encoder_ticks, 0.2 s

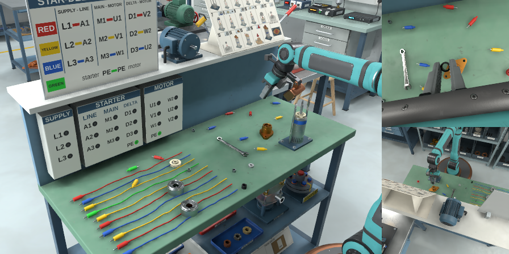R joints 3 -10 103 6 62 166, 644 -11 187, 42 7 -90, 16 -99 0, 17. Base. Camera -304 1097 811, 70 -53 -48, -60 -80 2
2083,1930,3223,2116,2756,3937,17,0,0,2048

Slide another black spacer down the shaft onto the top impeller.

2110,1882,3220,2105,2806,3962,11,0,0,2048
